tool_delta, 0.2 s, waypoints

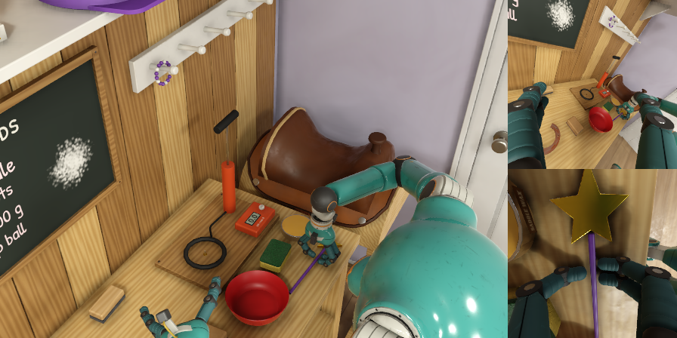R 186 1292 1185, -1 100 0, 83 1 -56, 14, tips 0 -16 129, 12 15 130, -12 15 130. L -139 903 723, -16 21 96, 89 -38 24, 126, tips 0 75 145, 12 -74 147, -12 -74 147. Camera 1290, 0 63 78, 100 0 0

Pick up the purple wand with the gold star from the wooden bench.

R500500503500500500494t500503501i500496501m500496501 L500500501
